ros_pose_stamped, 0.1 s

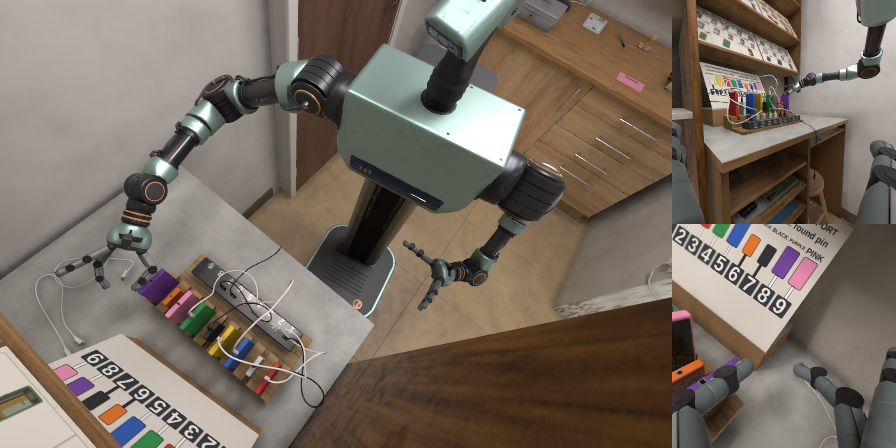R 608 -454 1059, 89 23 -39, 41 -79 46, 84, tips 0 -40 138, 12 104 128, -12 18 147. L 165 169 947, 56 -80 20, -81 -58 -5, 126, tips 0 96 132, 12 -103 128, -12 -103 128. Base. Camera 571 8 1848, -43 -11 -90, -48 87 12
right_pose: {position: {x: 0.6081, y: -0.4536, z: 1.0589}, orientation: {x: 0.770, y: 0.317, z: 0.548, w: 0.075}}
right_gripper: {position: 0.0835}
right_thumb: {thumb_x: 0.0000, thumb_y: -0.0400, thumb_z: 0.1377}
right_index: {index_x: 0.0115, index_y: 0.1036, index_z: 0.1282}
right_middle: {middle_x: -0.0115, middle_y: 0.0177, middle_z: 0.1466}
left_pose: {position: {x: 0.1650, y: 0.1695, z: 0.9471}, orientation: {x: 0.553, y: -0.306, z: 0.695, w: 0.342}}
left_gripper: {position: 0.1261}
left_thumb: {thumb_x: 0.0000, thumb_y: 0.0961, thumb_z: 0.1324}
left_index: {index_x: 0.0115, index_y: -0.1033, index_z: 0.1280}
left_middle: {middle_x: -0.0115, middle_y: -0.1033, middle_z: 0.1280}
base: {forward: 0.0000, left: 0.0000, turn_left: 0.000}

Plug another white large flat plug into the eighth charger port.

right_pose: {position: {x: 0.5951, y: -0.4946, z: 1.0207}, orientation: {x: 0.799, y: 0.329, z: 0.499, w: 0.069}}
right_gripper: {position: 0.0834}
right_thumb: {thumb_x: 0.0000, thumb_y: -0.0400, thumb_z: 0.1376}
right_middle: {middle_x: -0.0115, middle_y: 0.0178, middle_z: 0.1474}
left_pose: {position: {x: 0.1652, y: 0.1696, z: 0.9471}, orientation: {x: 0.553, y: -0.306, z: 0.695, w: 0.342}}
left_thumb: {thumb_x: 0.0000, thumb_y: 0.0960, thumb_z: 0.1325}
left_index: {index_x: 0.0115, index_y: -0.1034, index_z: 0.1279}
left_middle: {middle_x: -0.0115, middle_y: -0.1034, middle_z: 0.1279}
base: {forward: 0.0000, left: -0.0002, turn_left: 0.000}
